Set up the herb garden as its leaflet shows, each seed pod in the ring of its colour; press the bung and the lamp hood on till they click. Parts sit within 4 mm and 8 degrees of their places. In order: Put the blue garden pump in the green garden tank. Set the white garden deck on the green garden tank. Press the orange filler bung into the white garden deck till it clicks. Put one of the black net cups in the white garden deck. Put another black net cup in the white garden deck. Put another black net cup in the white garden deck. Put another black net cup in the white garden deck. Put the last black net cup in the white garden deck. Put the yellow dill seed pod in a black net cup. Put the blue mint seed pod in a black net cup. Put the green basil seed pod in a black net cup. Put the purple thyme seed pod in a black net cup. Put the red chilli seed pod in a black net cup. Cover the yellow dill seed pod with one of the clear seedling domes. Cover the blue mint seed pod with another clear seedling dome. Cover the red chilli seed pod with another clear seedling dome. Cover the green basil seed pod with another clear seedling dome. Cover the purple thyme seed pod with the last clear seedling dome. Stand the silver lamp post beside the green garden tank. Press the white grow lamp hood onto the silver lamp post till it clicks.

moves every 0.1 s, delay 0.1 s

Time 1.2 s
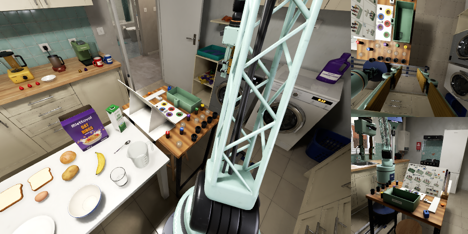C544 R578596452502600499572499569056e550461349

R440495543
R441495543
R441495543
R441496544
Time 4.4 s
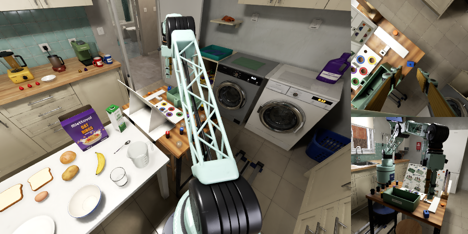C544 R488644535500600498522502598056e506538421

R499541501
R500533501
R500521500
R501512500
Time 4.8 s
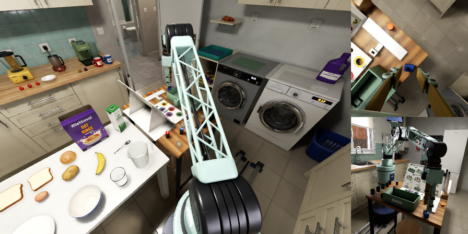C544 R487661536500600499520501598056e505545424

R500505500
R500502500
hold
hold
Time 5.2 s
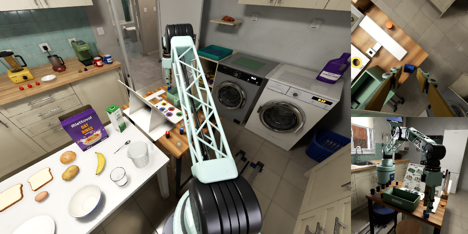C544 R488663536500600500520500598056e505545424

R500506499
R500513498
R500520499
R500520500
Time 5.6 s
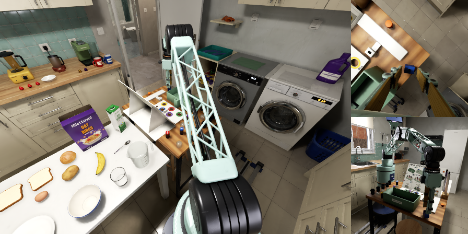C544 R488667535500600500520500598056e505546424

R500516500
R500510500
R500504500
hold
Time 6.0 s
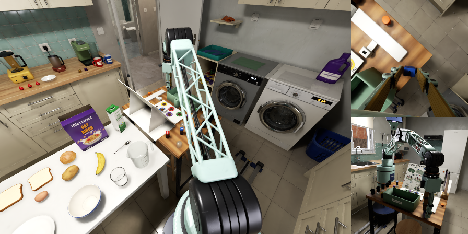C544 R488673535500600500520500598056e505549425

hold
hold
R500500500500500500477
hold
hold
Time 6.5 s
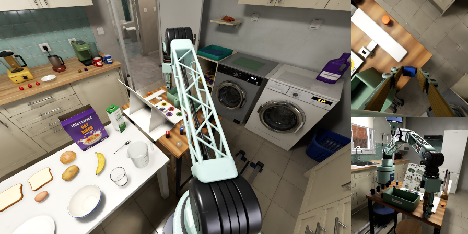C544 R488673535500600500520500598056e505549425

hold
hold
hold
R500496500
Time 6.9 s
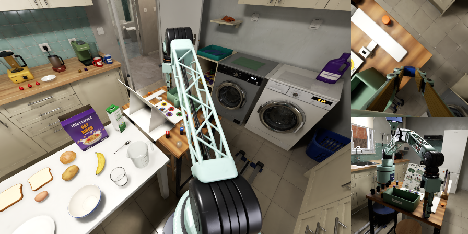C544 R488673535500600500520500598039e505549425

R500488500
R500474499
R501460498500499500500
R506455490499496500500
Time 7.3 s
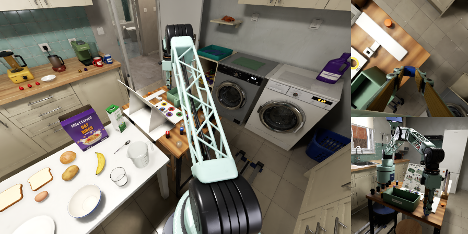C544 R488666535500600501520499598039e505545424

R514457478499491500500
R521464467499486500500
R526473456499482500500
R530484450498480500500
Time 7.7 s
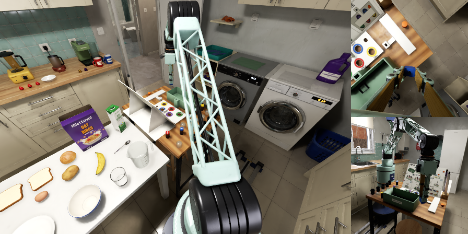C544 R494649524500600502504498600039e508526415

R532494446497478500500
R534500444497477499500
R535506443497477499500
R534510443497477499500
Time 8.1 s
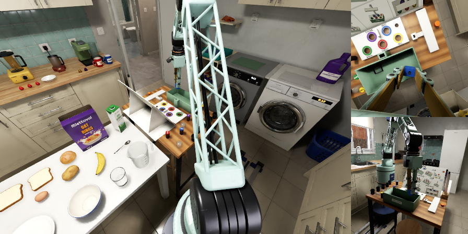C544 R508647501499600503471497596039e516502401

R534514445497478499500
R532517448497479499500
R528519453497481499500
R523521462498484499500
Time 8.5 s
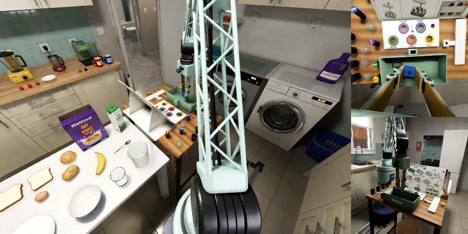C544 R521654478499600502442498581039e524490390

R517522473498489498500
R510522484498493499500
R504518493
R501512498499499499500
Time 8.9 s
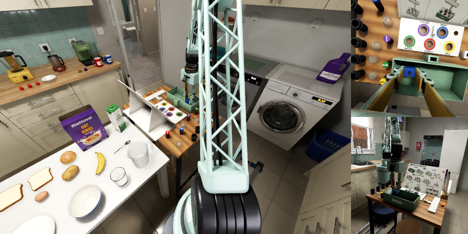C544 R528663467499600500430499572039e528488389

R500505500
hold
hold
hold
R500501500
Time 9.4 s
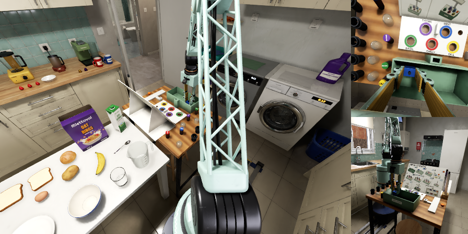C544 R528665467500600500430500572039e528490391

R501502499
R501503499
R501504499
R500505500
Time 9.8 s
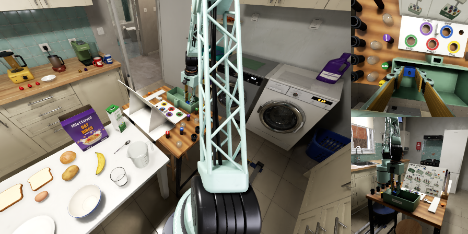C544 R528666467500600500430500572039e528491391

R500506500
R500506500
R500505500
R500504500
